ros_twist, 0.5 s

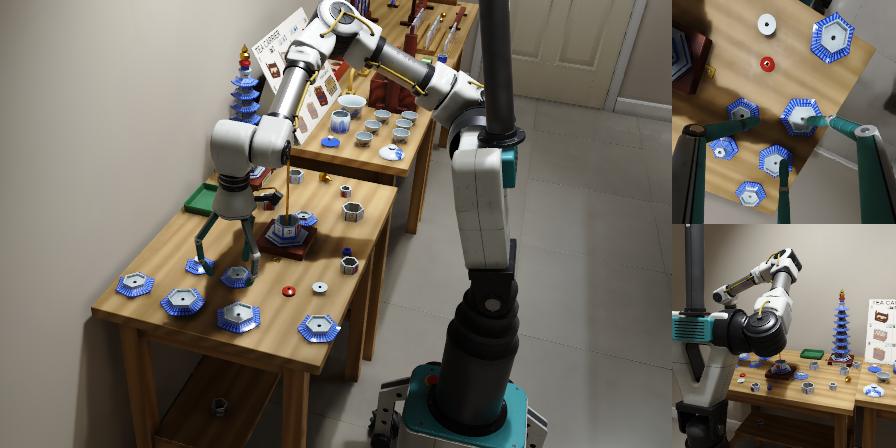R 530 182 98, 1 1 -100, 8 100 1, 81, tips 0 -47 199, 40 23 199, -41 23 199. Base. Camera 96 1237 979, 18 -81 -55, -97 -25 6

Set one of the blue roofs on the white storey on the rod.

twist: {linear: {x: -0.023, y: 0.031, z: -0.049}, angular: {x: -0.01, y: 0.00, z: -0.05}}
gripper: {position: 0.081}
thumb: {thumb_x: 0.000, thumb_y: 0.000, thumb_z: 0.000}
index: {index_x: 0.000, index_y: 0.000, index_z: 0.000}
middle: {middle_x: 0.000, middle_y: 0.000, middle_z: 0.000}
cmd_vel: {linear: {x: 0.000, y: 0.000}, angular: {z: 0.000}}
